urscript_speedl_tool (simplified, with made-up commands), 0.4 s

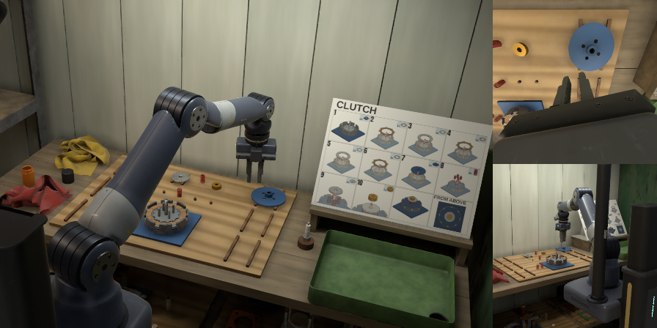R 77 836 1415, 2 100 1, 100 -1 -1, 18. Base. Camera 938, 3 49 87, 100 -6 0

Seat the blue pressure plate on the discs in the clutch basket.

speedl(in_tool([0.006, 0.013, 0.010, 0.00, 0.00, -0.02]), a=5)
rq_move(166)
set_base([0.000, 0.000, 0.000])
